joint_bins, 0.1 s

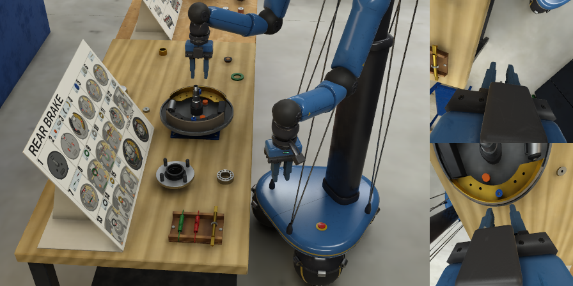R joints -5 12 105 8 -111 -52, 508 -149 995, 8 14 -99, 86 -50 0, 36. L joints 26 20 88 0 -108 -130, 510 420 968, 0 0 -100, -97 26 -1, 25. Torso joints 790. Base. Camera 1182 1395 2038, -33 -70 -63, -90 44 -1

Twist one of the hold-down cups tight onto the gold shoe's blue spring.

139 121 134 127 127 118 103 128 128 128 128 128 128 67 128 128 128 128
